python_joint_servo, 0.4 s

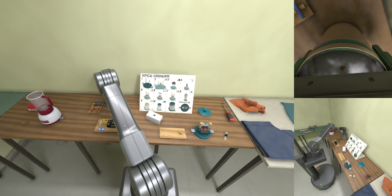R joints -31 76 30 0 74 144, 728 328 51, 0 0 -100, 92 -39 0, 110. Torso joints 487. Base. Camera -82 5 738, 76 3 -65, 4 -100 0
arm.servo_j([-0.544, 1.324, 0.518, 0.000, 1.295, 2.514])
arm.gripper.move(0.110)
torso.move(0.487)
base.move(0.000, 0.000, 0.000)

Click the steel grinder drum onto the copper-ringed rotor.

arm.servo_j([-0.543, 1.324, 0.516, 0.000, 1.297, 2.513])
arm.gripper.move(0.087)
